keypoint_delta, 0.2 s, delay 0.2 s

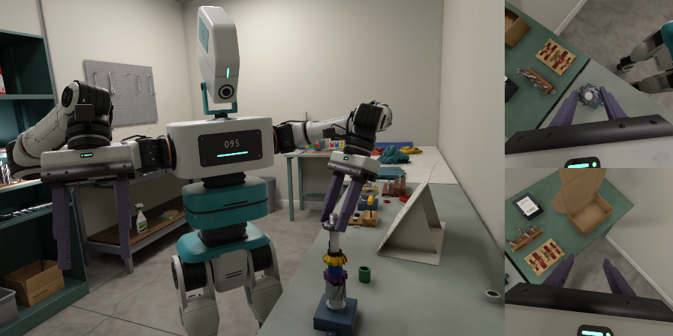R -247 203 458, 13 88 -45, -96 0 -27, 72. L 171 285 745, -38 91 -14, -34 0 94, 55. Base. Camera 1325, -1 19 98, 100 7 0

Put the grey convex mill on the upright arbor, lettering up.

R500500500 L501542501503500490497500508 B500500500
